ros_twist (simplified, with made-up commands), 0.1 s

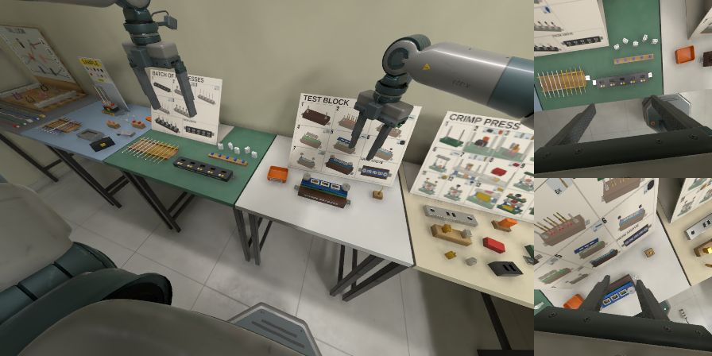R 673 -98 965, 0 -1 -100, -64 -77 1, 60. L 535 487 1071, 0 0 -100, 0 -100 0, 128. Camera 131 29 1323, 65 24 -73, 35 -94 0

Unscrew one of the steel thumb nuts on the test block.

right_twist: {linear: {x: -0.053, y: 0.119, z: 0.000}, angular: {x: 0.00, y: 0.00, z: -1.86}}
right_gripper: {position: 0.060}
left_twist: {linear: {x: 0.000, y: 0.000, z: 0.000}, angular: {x: 0.00, y: 0.00, z: 0.00}}
left_gripper: {position: 0.128}
